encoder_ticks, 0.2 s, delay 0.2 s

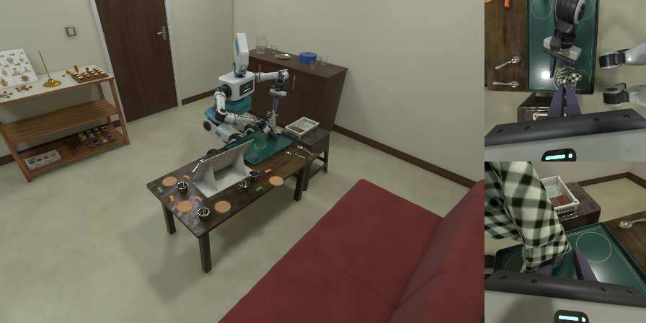R joints 79 53 -101 108 89 -26 -3, 505 -72 47, 33 67 -66, 82 -55 -15, 40. L joints 106 11 -85 79 109 -90 -20, 462 -43 248, 0 -21 -98, -100 0 0, 7. Torso joints 26. Base. Camera 1454 -1897 1245, -46 66 -59, 81 59 2
2950,2648,898,3272,3058,1755,2011,40,3256,2173,1086,2947,3284,1028,1825,7,26,0,0,2048

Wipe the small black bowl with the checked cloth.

2798,2677,1039,3422,2532,1614,2590,40,3256,2174,1085,2948,3283,1028,1826,6,26,0,0,2048
